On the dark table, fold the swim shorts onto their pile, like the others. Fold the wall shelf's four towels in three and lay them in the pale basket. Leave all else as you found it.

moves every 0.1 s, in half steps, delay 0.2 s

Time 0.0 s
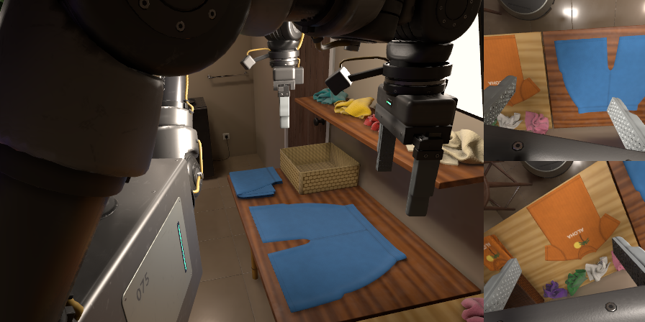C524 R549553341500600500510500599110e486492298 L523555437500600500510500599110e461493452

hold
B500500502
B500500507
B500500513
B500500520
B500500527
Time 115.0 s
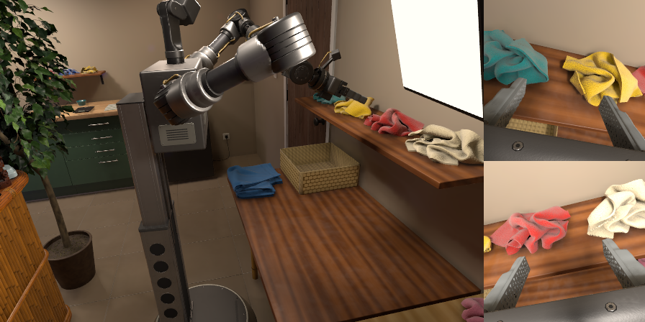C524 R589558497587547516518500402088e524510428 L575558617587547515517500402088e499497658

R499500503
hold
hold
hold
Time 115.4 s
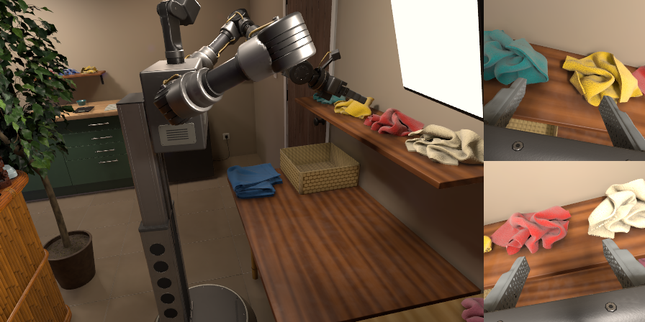C524 R589558498587547516518500402088e524510428 L575558617587547515517500402088e499497658

L515510486499500507493
L531522471498500514487
L540528464497500517500
L541528462497500517493
L541528462497500517500
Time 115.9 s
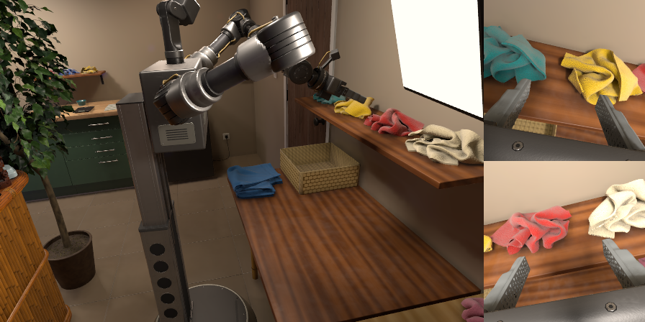C524 R588558498587547516518500402088e524510428 L578560615585551515517500402075e502498656

L538528463497500517494
L536528464496500515500
L536526464496500515493
L538526463496500515500
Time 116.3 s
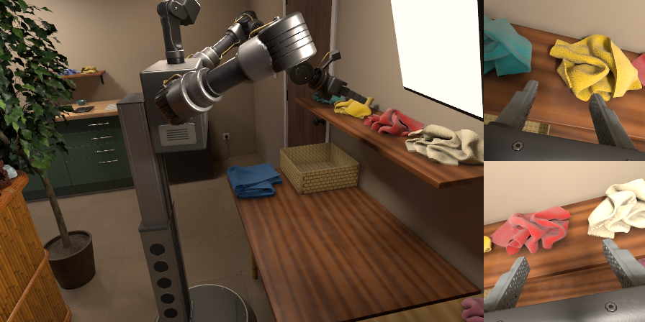C524 R589558498587547516518500402088e524510428 L586566607578561514518500402062e509500648

L537526466496502515500
L524518477498502510500
hold
hold
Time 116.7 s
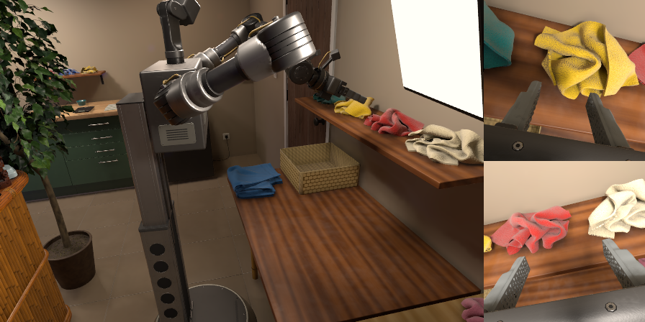C524 R588558498587547516518500402088e524510428 L593572600571569513518500402055e515504641

hold
hold
hold
L503510505500490500494
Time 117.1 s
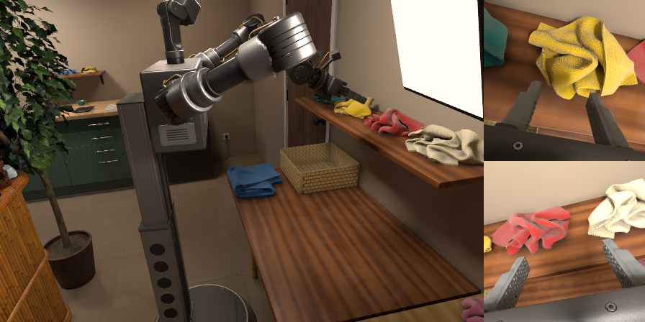C524 R588558498587547516518500402088e524510428 L594573599570571512517500401055e516504640

L503522510501480497488
L502528513501476497500e519506462
L502528513501476497482
L502526513503476496500
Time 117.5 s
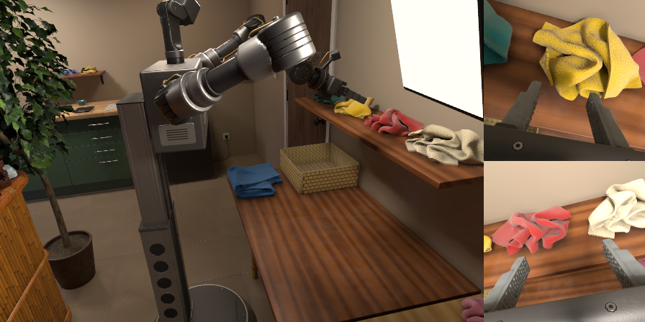C524 R588558498587547516518500402088e524510428 L595575600569570517523500403055e518505638

L500528513503476496494e519506457
L500530513503476496500e517504454
L500528513501478497500e514502455
L499518507501486497500
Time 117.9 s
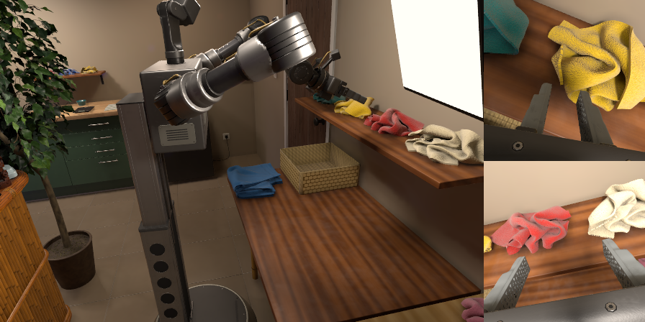C524 R588558498587547516518500402088e524510428 L595580603567568529539500408031e522507630

hold
hold
hold
hold
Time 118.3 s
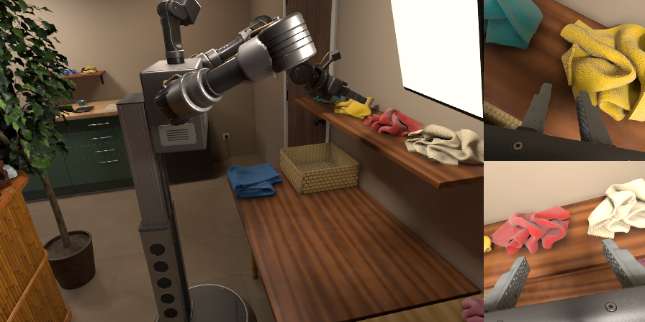C524 R589558498587547516518500402088e524510428 L595584604565567536548500412031e523507624

hold
L509510505
L518518509
L522524513
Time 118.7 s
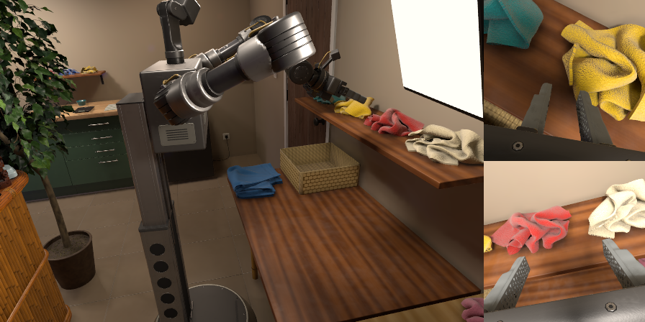C524 R588558498587547516518500402088e524510428 L595584604565567536548500412031e523507624

L523522515
L522524513
L521522512
L521522510
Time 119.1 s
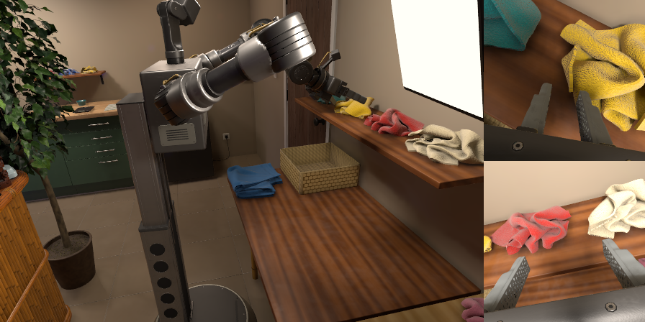C524 R589558498587547516518500402088e524510428 L599588607565567536548500412031e525511625

L519520511500500500500
L513512509
hold
hold
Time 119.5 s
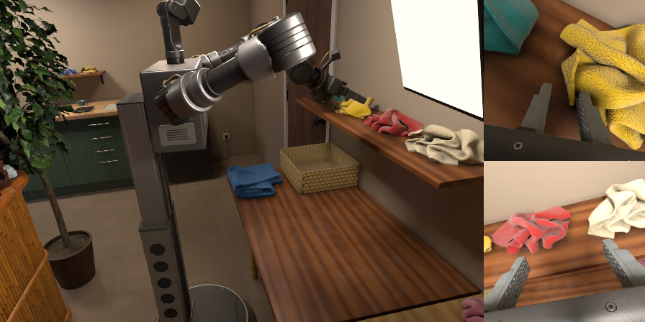C524 R588558498587547516518500402088e524510428 L603592609565567536548500413031e527515625

hold
hold
L501502497500500500494
L501502497500500500487
L501500497
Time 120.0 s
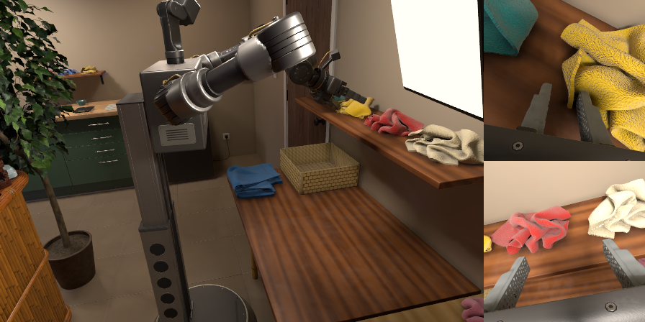C524 R588558498587547516518500402088e524510428 L604593609565567536548500412031e527515626

L501500497500500500486
L503500496
L501500497500500500496
L501498497
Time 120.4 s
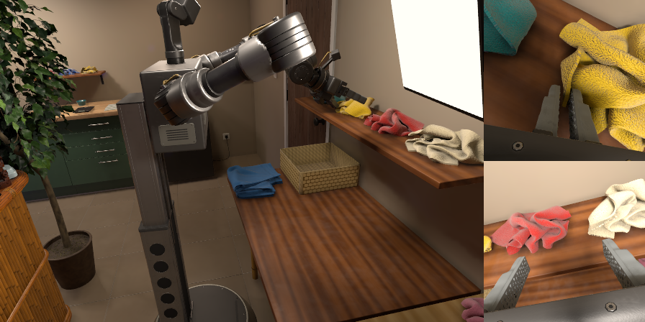C524 R589558498587547516518500402088e524510428 L604593609565567536548500412012e527516625

L501498497500500500495
L503500496
hold
hold
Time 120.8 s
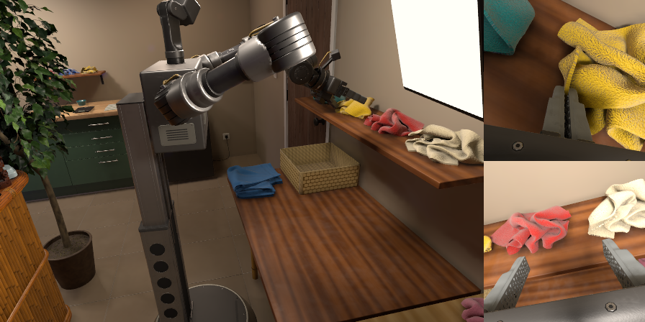C524 R588558498587547516518500402088e524510428 L605593608565567536548500412003e527516624

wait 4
L498498501
hold
hold
hold
L496488502
L493478504
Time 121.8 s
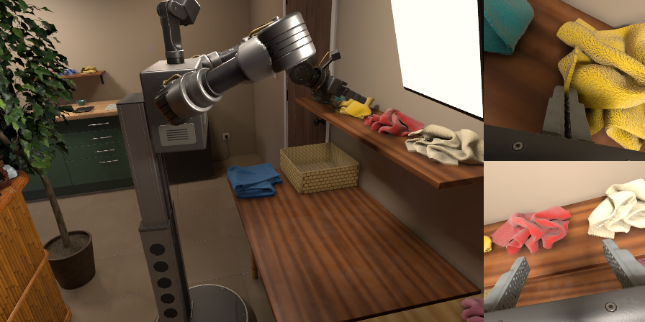C524 R588558498587547516518500402088e524510428 L605593608565567536548500412003e527516624

L489468505
L488468504
L487464502
L487464500
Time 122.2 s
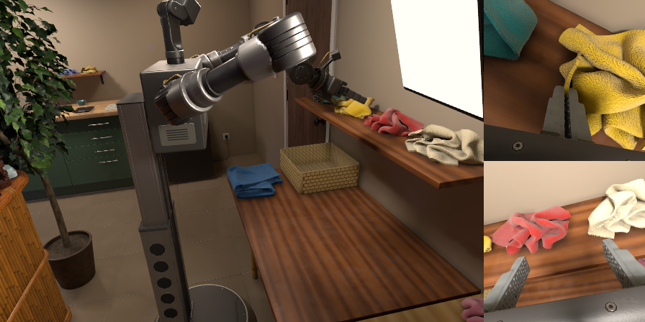C524 R589558498587547516518500402088e524510428 L603589609565567536548500412003e526513625

L486462498502502499500e484468504
L487460495501506497500e481466507
L485456492503510496500
L482456491503510496500
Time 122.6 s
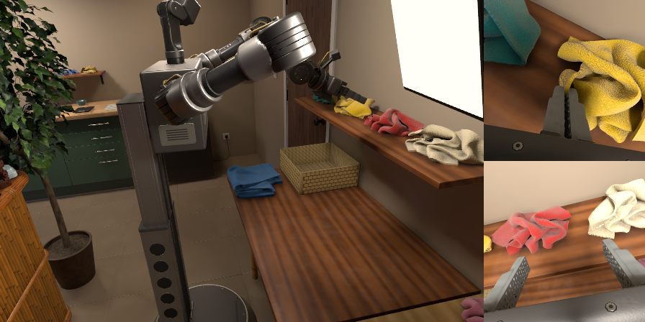C524 R589558498587547516518500402088e524510428 L601581609566567535547500412003e523508627

L481452489502512495500
L480450487502512495500
L479448486502512495500
L479452484503512496500
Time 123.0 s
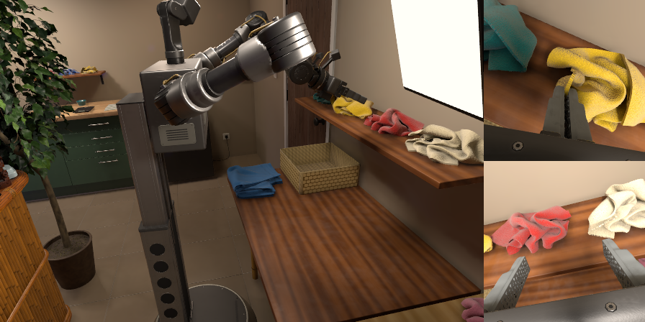C524 R588558498587547516518500402088e524510428 L598572607570564531541500409003e519502629

L486468489
hold
L500498500
hold
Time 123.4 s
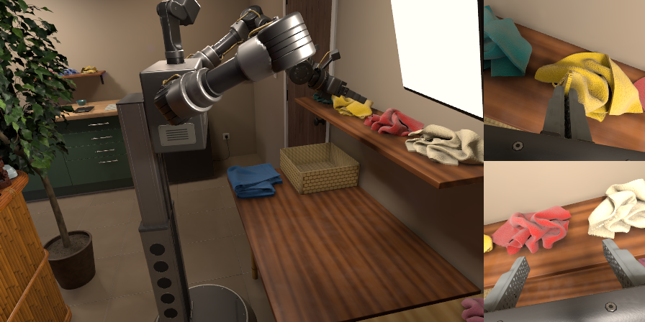C524 R588558498587547516518500402088e524510428 L594564604573562528535500406003e515496632

hold
hold
R488504493501494497497 L485484492499506498500
R477510485501486497494 L470470484499512498500
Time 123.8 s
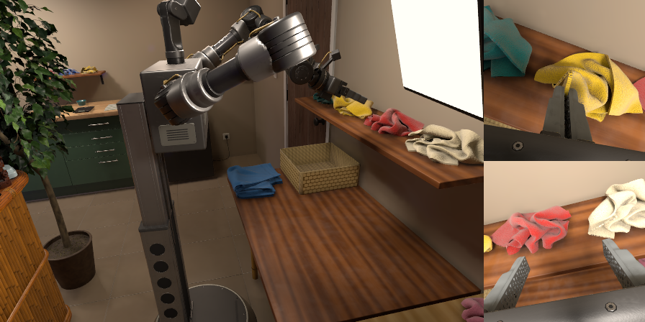C524 R589558498587547516518500402088e524510428 L594564604573562528535500406003e515496632

R470514479503482496500 L460460477500516500500
R469514478503480496492 L459462476501516502500
R471514478503480496500 L461464475500514500500e470470511
R472514480503480496497 L463466476500514500500
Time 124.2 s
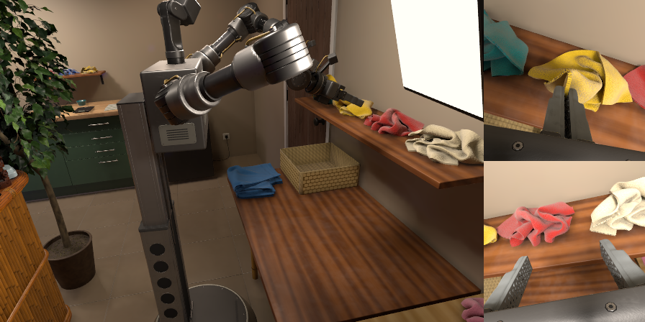C524 R584560495586545524526500404080e521515420 L589559601576562522527500404003e511493635

R474514484503480496500 L464468478500514500500
R474514484501480497500 L464470478500514500500
R472516485501480497500 L463470476500514500500
R472514485503482496495 L463470474500514500500
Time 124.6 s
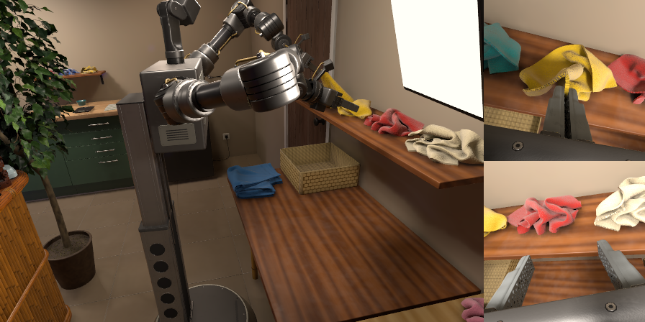C524 R579563491583543536539501408077e512526406 L581552596577562514518500402003e505487637

R471516483503482496500 L462472472500514500500
R472514485503480496497 L462474472500514500500
R473514486502480495500 L463478471501514502500
R473514486502480495497 L463480471501514502500
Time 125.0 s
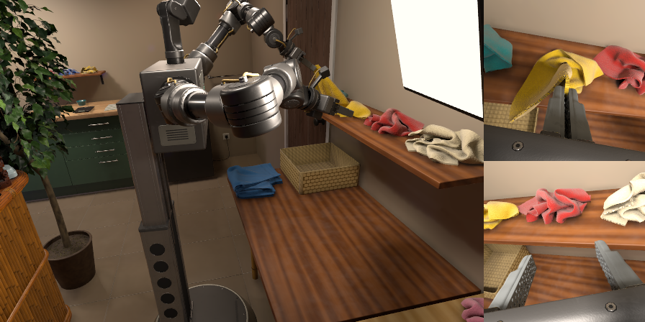C524 R574566488579541546550501414069e503535396 L574546591579561507509500400003e500483639

R474514488503480496500 L463482471500514500500
R474514488503480496500 L462484472498514501500e476484505
R474516488503482496500 L463486471498516501500
R474516488504482498500 L463486469500518500500
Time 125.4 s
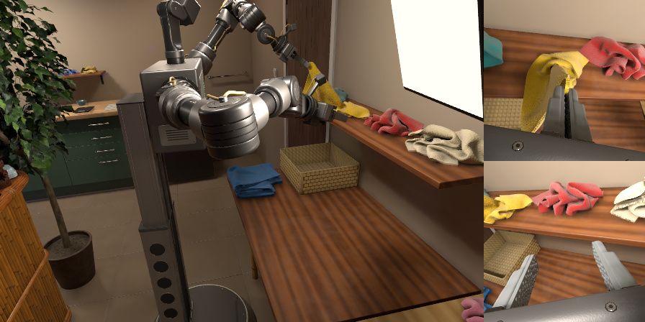C524 R568569485573538557562500421066e492542389 L566543585579562500499501400003e496480640

R475516490505482497500 L462488468500518500500
R476516492505482497497 L463488465500518500500
R475516490505482497500 L463490465500518500500
R475516490505482497500 L463490465500518500500
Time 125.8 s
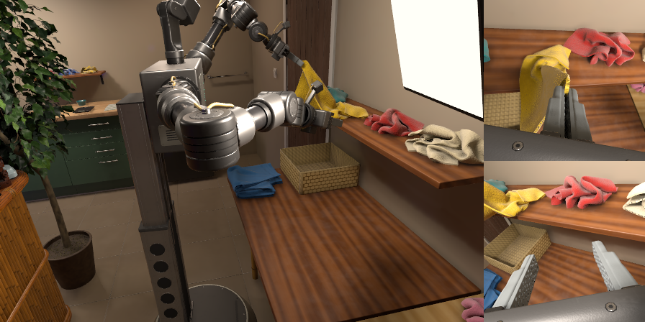C524 R563572483566535567571501430066e483546385 L559540579578562490487500401003e492478641

R475516490504482498497 L462490463500520500500
R475516490504484498500 L463490462500520500500
R473514491505482497500 L463490462500518500500e487490500
R475516490505482497497 L463490461498518501500e485488496
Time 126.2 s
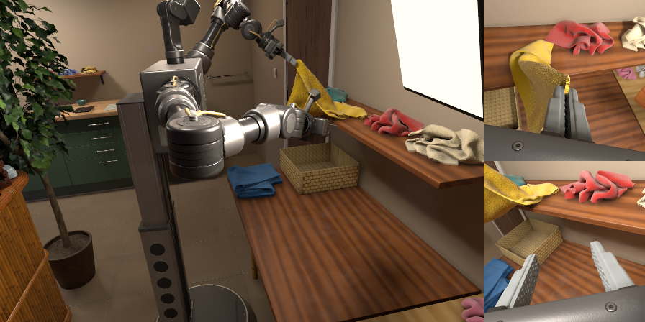C524 R558576481558532575579501439062e476549383 L551538572576562480475501403003e489477642

R476516492505482497500 L462492459498518501500
R476516492503484496500 L462492459500520500500
R476516492503482496500 L462492459500520500500
R477516494505482497500 L462494459500518500500
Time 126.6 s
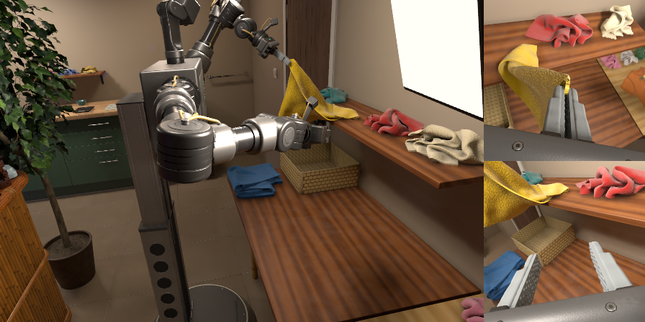C524 R553579479549528583586502449059e471550382 L544536564573562471463500407003e487475642

R477518494505482497500 L463494456500518500500
R478516491504484498497 L463496456500518500500
R476516492504482498500 L462496454500518500500
R477516494505482497497 L462498454500518500500
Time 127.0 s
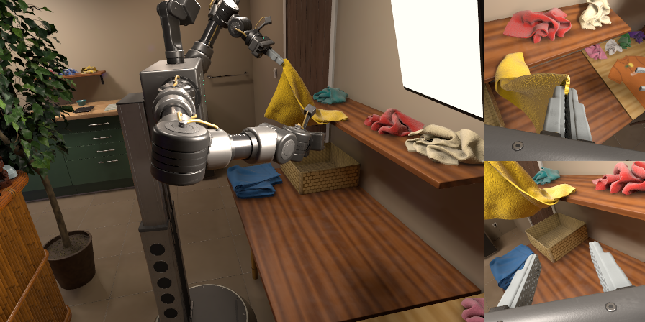C524 R549582478539525589591501459059e469550381 L536535555569561462452500412003e486473640

R478516495505482497500 L462498454501520502500
R479516495504484498500 L465498457498518501500
R486510498502490499500 L478498473498512501500
hold
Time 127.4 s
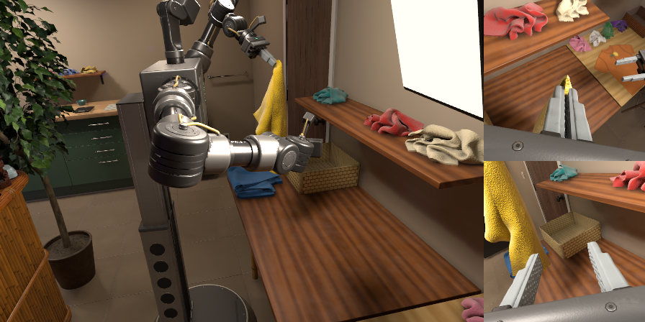C524 R544585476528521593596500471055e468551381 L529534546564562454441501419003e486472636

hold
hold
hold
R500500500
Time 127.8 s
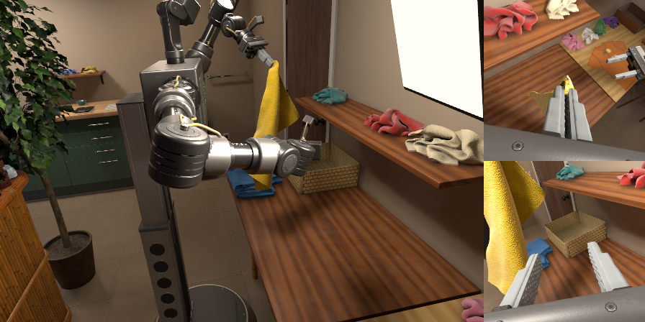C524 R543586476526521594596500474055e468551381 L527534544562562451438500421003e487472636

hold
hold
hold
hold
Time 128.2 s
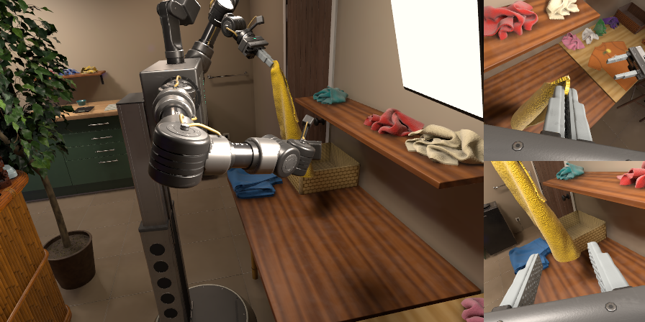C524 R543586476526521594596500474055e469551381 L527534544562562452438500421003e487472636

hold
hold
hold
hold
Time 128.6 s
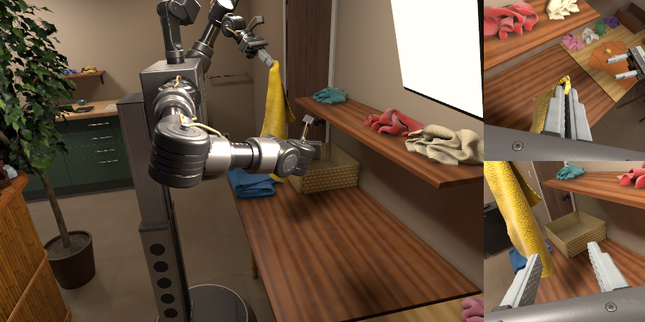C524 R543586476526521594596500474055e469551381 L527534544562562452438500421003e487472636

hold
hold
hold
hold
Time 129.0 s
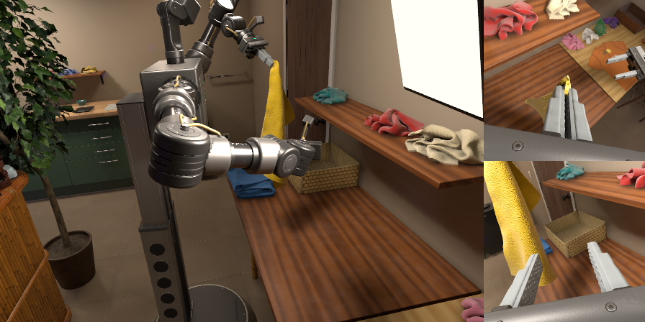C524 R543586476526521594596500474055e469551381 L527534544562562452438500421003e487472636

hold
hold
hold
hold
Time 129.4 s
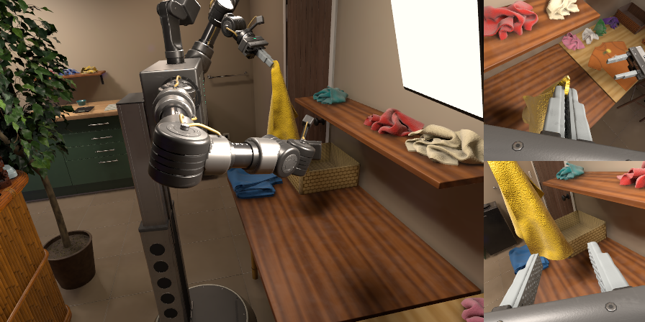C524 R543586476526521594596500474055e469551381 L527534544562562452438500421003e487472636

hold
hold
hold
hold
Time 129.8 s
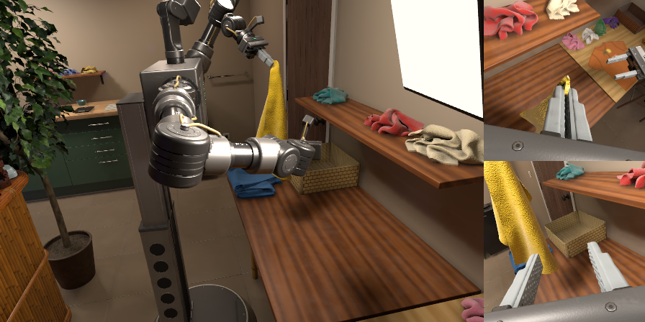C524 R543586476526521594596500474055e469551381 L527534544562562452438500421003e487472636

hold
hold
hold
hold
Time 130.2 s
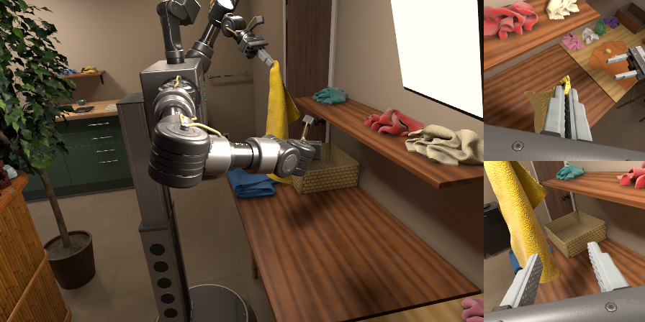C524 R543586476526521594596500474055e469551381 L527534544562562452438500421003e487472636

hold
hold
hold
hold
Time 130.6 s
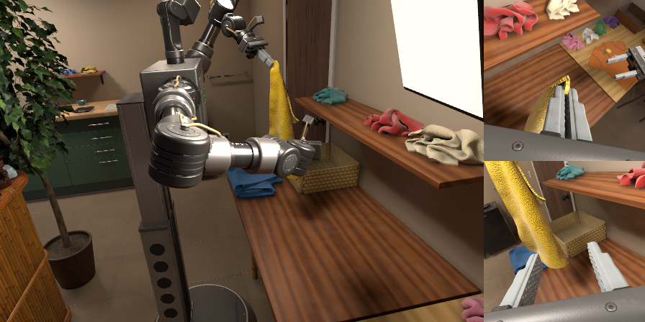C524 R543586476526521594596500474055e469551381 L527534544562562452438500421003e487472636

hold
hold
hold
hold
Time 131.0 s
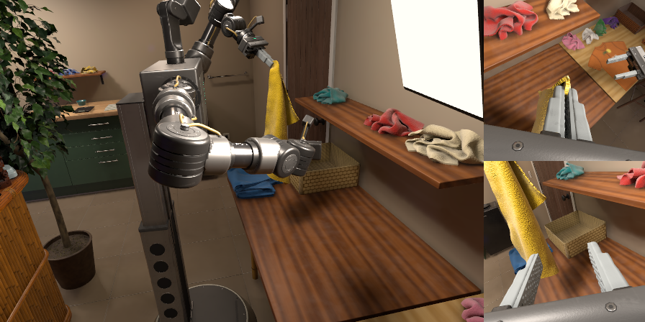C524 R543586476526521594596500474055e469551381 L527534544562562452438500421003e487472636

hold
hold
hold
hold
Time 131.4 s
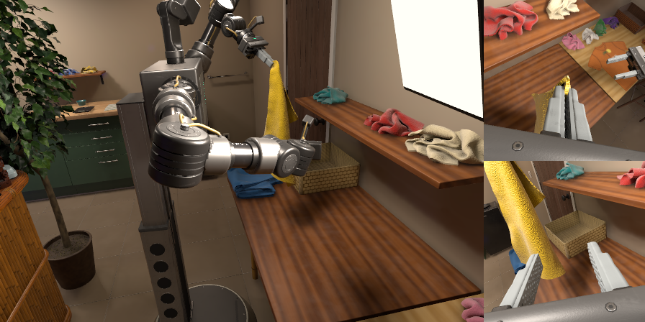C524 R543586476526521594596500474055e469551381 L527534544562562452438500421003e487472636

hold
hold
hold
hold
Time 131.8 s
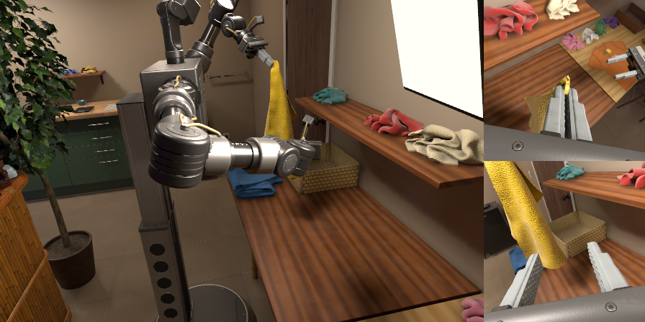C524 R543586476526521594596500474055e469551381 L527534544562562452438500421003e487472636

hold
hold
hold
hold
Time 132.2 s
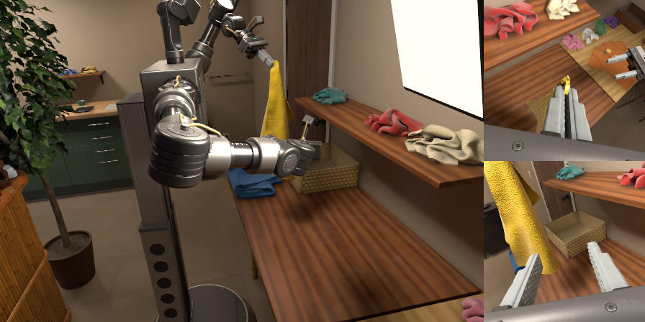C524 R543586476526521594596500474055e469551381 L527534544562562452438500421003e487472636

hold
hold
hold
hold
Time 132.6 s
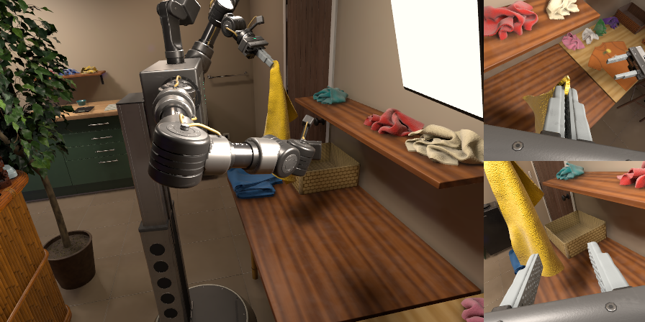C524 R543586476526521594596500474055e469551381 L527534544562562452438500421003e487472636

hold
hold
hold
hold
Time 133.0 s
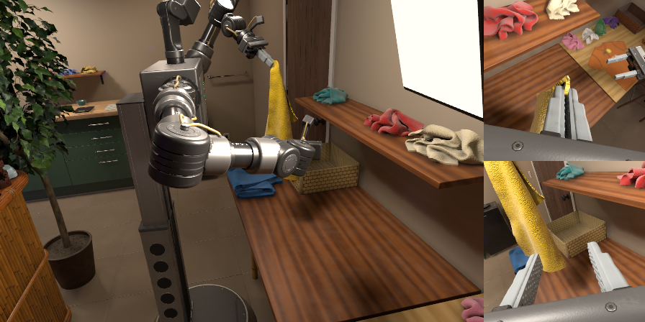C524 R543586476526521594596500474055e469551381 L527534544562562452438500421003e487472636

hold
hold
hold
hold
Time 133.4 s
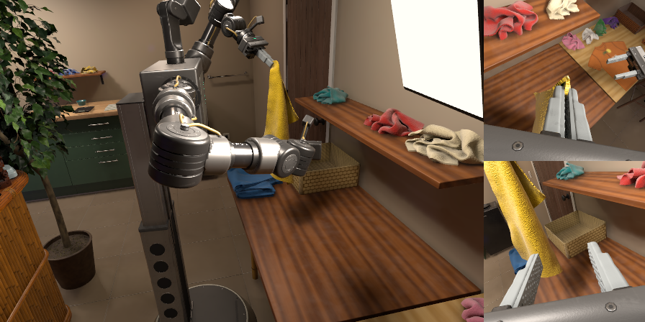C524 R543586476526521594596500474055e469551381 L527534544562562452438500421003e487472636

hold
hold
hold
hold
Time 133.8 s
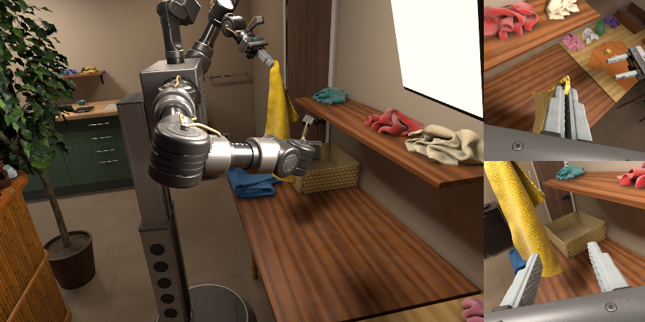C524 R543586476526521594596500474055e469551381 L527534544562562452438500421003e487472636

hold
hold
hold
hold
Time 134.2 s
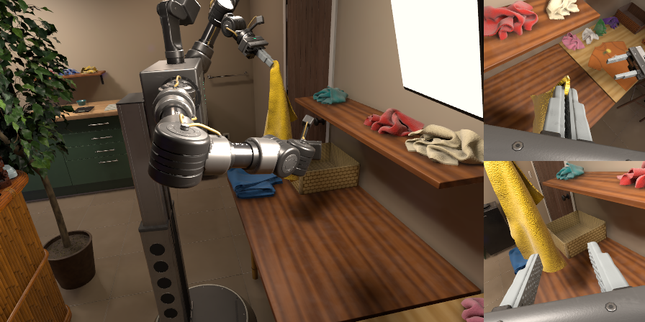C524 R543586476526521594596500474055e469551381 L527534544562562452438500421003e487472636

hold
hold
L503502496504508498500e502504504
L506506495510518497500
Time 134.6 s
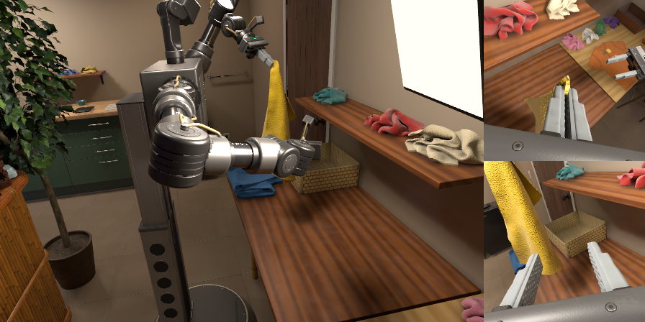C524 R543586476526521594596500474055e469551381 L527534544562562452438500421003e487472636

L508510494513522498500
L506510495511522499500
L507510496511522499500
L506508495513522498500
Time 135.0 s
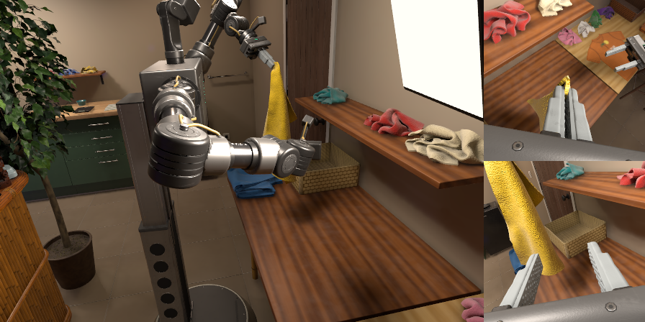C524 R543586476526521594596500474055e468551381 L528536542557564449430505429003e489474637

L505508493513522498500
L505508493513522498500
L506510495511524499500
L507510496511524499500
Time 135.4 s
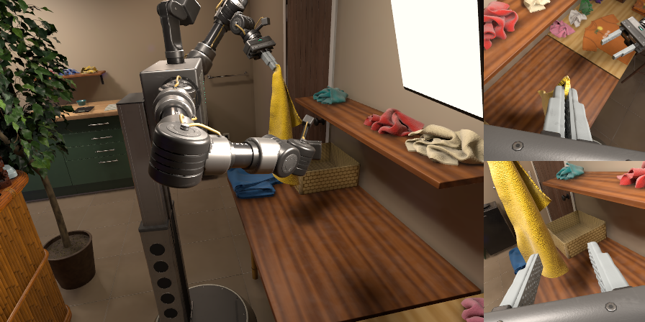C524 R543586476526521594596500474055e468551381 L529538541550568447420511441003e493478639

L507510496510522497500
L505510497512522496500
L504510496513522498500
L504508496513522498500
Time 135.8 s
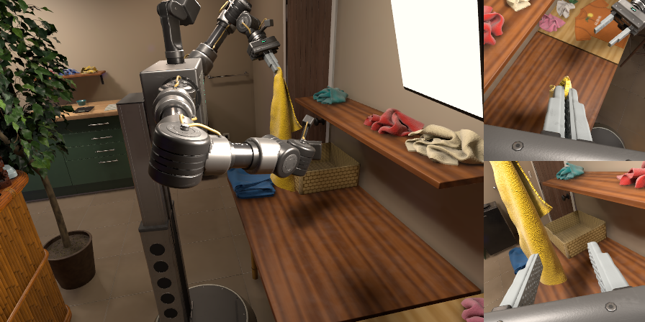C524 R543586476526521594596500474055e468551381 L531540540542572445412517455003e497482640

L506510495513522498500e508504494
L507510496513522498500
L507510496511522499500
L505510497511522499500
